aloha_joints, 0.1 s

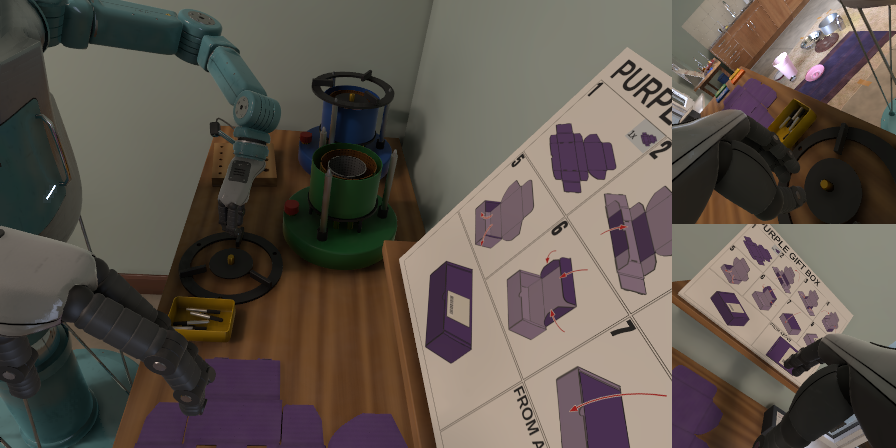R joints 105 77 -64 107 -105 74 -151, 523 -408 445, 29 0 -96, 96 0 29, 96, tips 15 -12 123, 21 106 124, 4 106 125. L joints 75 48 -85 102 100 -55 -48, 435 137 105, 0 0 -100, 4 100 0, 13, tips 14 -27 124, 23 -56 125, 7 -55 124. Torso joints 308. Base. Camera 654 -555 710, -3 78 -63, 99 12 10
[1.313, 0.845, -1.479, 1.784, 1.749, -0.954, -0.840, 0.13, 0.014, -0.027, 0.124, 0.023, -0.056, 0.125, 0.007, -0.055, 0.124, 1.827, 1.346, -1.115, 1.859, -1.832, 1.292, -2.632, 1.00, 0.015, -0.012, 0.123, 0.021, 0.106, 0.124, 0.004, 0.106, 0.125, 0.308, 0.000, 0.000, 0.000]

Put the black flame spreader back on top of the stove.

[1.269, 0.834, -1.492, 1.766, 1.721, -0.918, -0.858, 0.30, 0.015, -0.024, 0.125, 0.024, -0.069, 0.126, 0.007, -0.069, 0.125, 1.827, 1.346, -1.115, 1.859, -1.832, 1.292, -2.632, 1.00, 0.015, -0.012, 0.123, 0.021, 0.106, 0.124, 0.004, 0.106, 0.125, 0.308, 0.000, 0.000, 0.000]
